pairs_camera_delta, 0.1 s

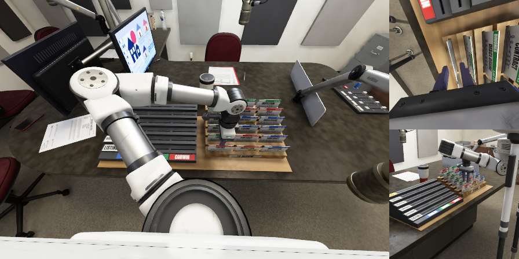R 124 48 588, -1 61 79, 2 -79 61, 27. Base. Head 2 52. Camera 633, 0 -61 -79

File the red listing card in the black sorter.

position x=+2 y=+11 z=+14 rotation rx=+0.0 ry=+0.6 rz=-0.2 | base forward=+0 left=+0 turn_left=+0.0
